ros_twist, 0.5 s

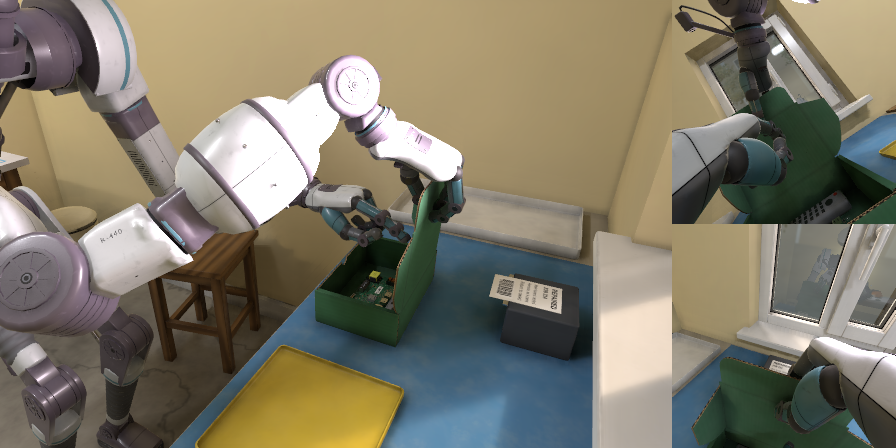R 855 190 225, 1 38 -93, 100 0 1, 0, tips 22 49 153, 29 66 154, 6 66 153. L 763 193 115, 69 -6 -72, -72 7 -69, 0, tips 45 -96 117, 41 -137 149, 7 -50 80. Base. Camera 1018 -507 554, -39 80 -46, 90 44 1

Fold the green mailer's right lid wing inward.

right_twist: {linear: {x: 0.000, y: 0.000, z: 0.000}, angular: {x: 0.00, y: 0.00, z: 0.00}}
right_gripper: {position: 0.000}
right_thumb: {thumb_x: 0.000, thumb_y: 0.000, thumb_z: 0.000}
right_index: {index_x: 0.000, index_y: 0.000, index_z: 0.000}
right_middle: {middle_x: 0.000, middle_y: 0.000, middle_z: 0.000}
left_twist: {linear: {x: 0.011, y: -0.197, z: 0.109}, angular: {x: 0.01, y: 0.26, z: 0.09}}
left_gripper: {position: 0.000}
left_thumb: {thumb_x: 0.000, thumb_y: 0.000, thumb_z: 0.000}
left_index: {index_x: 0.000, index_y: 0.000, index_z: 0.000}
left_middle: {middle_x: 0.000, middle_y: 0.000, middle_z: 0.000}
cmd_vel: {linear: {x: 0.000, y: 0.000}, angular: {z: 0.000}}
